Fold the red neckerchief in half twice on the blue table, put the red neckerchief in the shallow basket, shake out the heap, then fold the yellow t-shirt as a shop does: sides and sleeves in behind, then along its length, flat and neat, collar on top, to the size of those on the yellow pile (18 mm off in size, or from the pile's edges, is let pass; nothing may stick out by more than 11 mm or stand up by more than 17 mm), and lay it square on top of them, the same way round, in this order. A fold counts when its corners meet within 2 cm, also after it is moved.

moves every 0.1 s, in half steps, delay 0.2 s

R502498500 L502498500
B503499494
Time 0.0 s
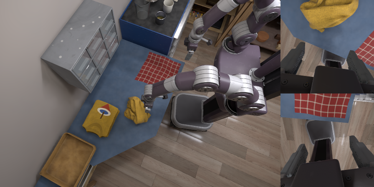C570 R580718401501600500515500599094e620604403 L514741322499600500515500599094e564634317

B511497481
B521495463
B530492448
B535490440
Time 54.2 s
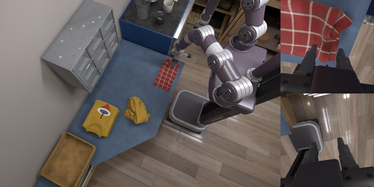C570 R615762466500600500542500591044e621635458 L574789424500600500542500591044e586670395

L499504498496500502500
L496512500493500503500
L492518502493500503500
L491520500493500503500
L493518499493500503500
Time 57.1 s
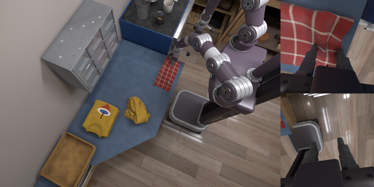C570 R615762466500600500542500591044e621635458 L575798431496600492542509590044e591686396

L501506497511500495500
L500506496509500496500
L500504496505500497497
hold
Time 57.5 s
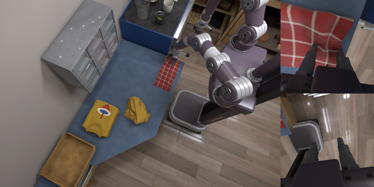C570 R615762466500600500542500591044e621635458 L575798432500600500543500590044e589683395

hold
hold
L500502496498500501496
hold
hold
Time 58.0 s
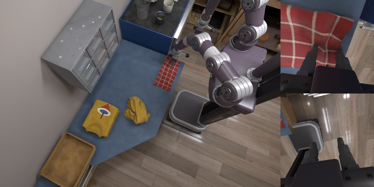C570 R615762466500600500542500591044e621635458 L575799432500600501543500590038e588683395

hold
L501504493500500500493
hold
hold
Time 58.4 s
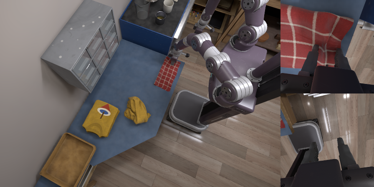C570 R615762466500600500542500591044e621635458 L574799432500600500543500590031e588683395

hold
L501502493498500501493
hold
L501504493
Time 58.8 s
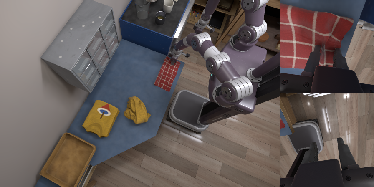C570 R615762466500600500542500591044e621635458 L574798432500600500543500590024e588683395

hold
L501502493500500500492
hold
hold
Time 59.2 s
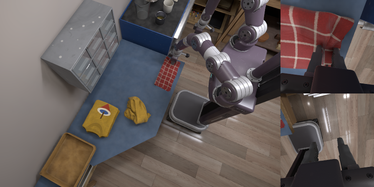C570 R615762466500600500542500591044e621635458 L574799431500600501543500590017e588683395

hold
L499502494499500498493
hold
hold
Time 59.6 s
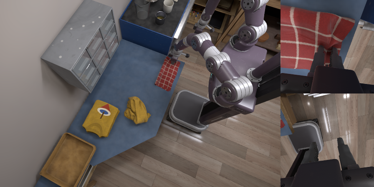C570 R615762466500600500542500591044e621635458 L574799431500600501543499590010e588683395

hold
L502502495498500501497
hold
L500502496500498500504
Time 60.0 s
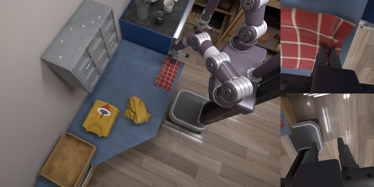C570 R615762466500600500542500591044e621635458 L574799431500600500543500590004e588683395

hold
L502502495500500500495
hold
L500502496
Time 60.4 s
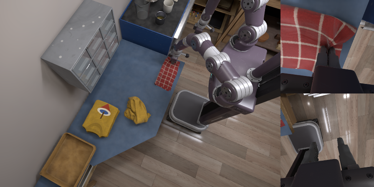C570 R615762466500600500542500591044e621635458 L574799431500600500542500591003e588683395

hold
hold
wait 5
L500496496
L499488494
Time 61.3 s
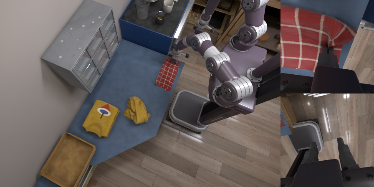C570 R615762466500600500542500591044e621635458 L574798431500600500543500591002e588683395

L499480494
L499474494
L500472496
L498474496
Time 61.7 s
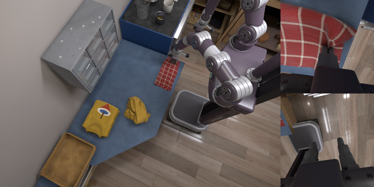C570 R615762466500600500542500591044e621635458 L574794430500600500542500591002e587679395

L498478496
L500484496
L501490497
L501496497
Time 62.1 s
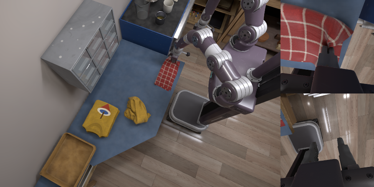C570 R615762466500600500542500591044e621635458 L573791429500600500542500591002e587674395

hold
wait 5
L499506494
L500514491
L500518491
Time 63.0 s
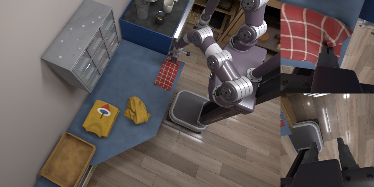C570 R615762466500600500542500591044e621635458 L573791429500600500542500591002e587674395

L499518494
L499518494
L501516493
L502512495
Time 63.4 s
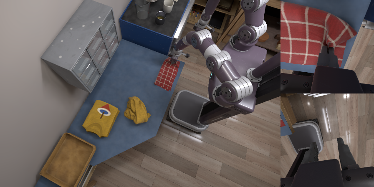C570 R615762466500600500542500591044e621635458 L573796428500600500542500591002e586678395

L502508495500500500516
L502502499
L502498504501500502520
L504498505
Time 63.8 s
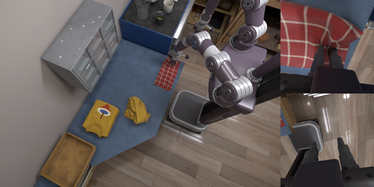C570 R615762466500600500542500591044e621635458 L573798428500600500542500591018e586680395

L504498505
hold
L501494497500500500504
L500482496
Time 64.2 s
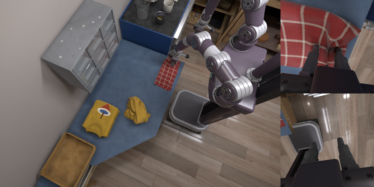C570 R615762466500600500542500591044e621635458 L574798429499600500542500591036e587681395

L499470498502500499504
L500464496
L499462494
L494464487
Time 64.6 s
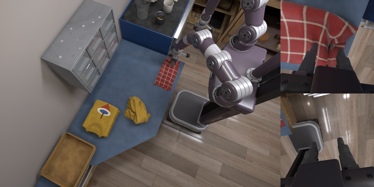C570 R615762466500600500542500591044e621635458 L574792428500600501542499591044e587675395

L490472478
L485476463
L476478449
L470478437
